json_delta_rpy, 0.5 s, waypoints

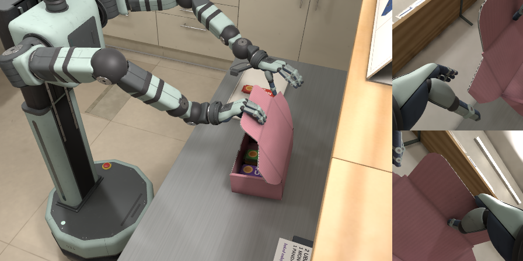R 734 -52 1045, 92 5 -38, 38 2 93, 3, tips 13 32 104, 18 46 105, 3 48 105, -10 48 102. L 760 142 1023, 64 -28 -71, -66 27 -70, 81, tips 12 11 103, 18 -89 104, 3 -89 105, -11 -91 103. Base. Camera 883 -872 1779, -28 67 -69, 92 38 -1

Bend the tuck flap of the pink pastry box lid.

{"right": {"position": {"x": 7.6, "y": 0.6, "z": -2.6}, "rotation": {"roll": -0.5, "pitch": 6.6, "yaw": 0.5}, "grip": 0.01, "thumb": {"thumb_x": 0.4, "thumb_y": 6.2, "thumb_z": -1.9}, "index": {"index_x": 0.0, "index_y": -0.6, "index_z": -0.2}, "middle": {"middle_x": 0.0, "middle_y": -0.1, "middle_z": -0.1}, "ring": {"ring_x": 0.0, "ring_y": -0.2, "ring_z": 0.0}}, "left": {"position": {"x": -0.2, "y": -0.1, "z": 0.1}, "thumb": {"thumb_x": 0.0, "thumb_y": 0.2, "thumb_z": 0.4}, "index": {"index_x": -0.1, "index_y": 0.0, "index_z": 0.0}, "middle": {"middle_x": 0.0, "middle_y": -0.2, "middle_z": 0.0}, "ring": {"ring_x": 0.1, "ring_y": 0.5, "ring_z": -0.1}}, "base": {"forward": -0.2, "left": -0.1, "turn_left": 0.0}}
